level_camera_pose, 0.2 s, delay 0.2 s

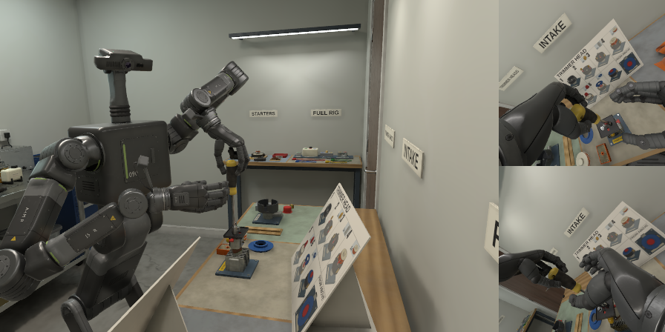R -106 241 926, 51 2 86, 86 -1 -51, 60, tips 15 9 124, 21 85 126, 4 84 125, -12 85 121, -28 87 109. L -60 214 984, 1 100 0, -97 1 23, 28, tips 15 -25 124, 24 -68 125, 6 -68 126, -10 -40 66, -22 -39 59. Base. Camera 1420, -1 20 98, 100 3 0
R473560481551502586586499449060t500500500i500500500m500500500r500500500l500500500 L485553496501600500403501523028t500500500i500500500m500500500r500500500l500500500 B500500500

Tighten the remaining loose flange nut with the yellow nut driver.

R474560482551502586586499449061m500501500 L485554496500600501431499572008t503467488i498516495m499516493r500500497l501499498
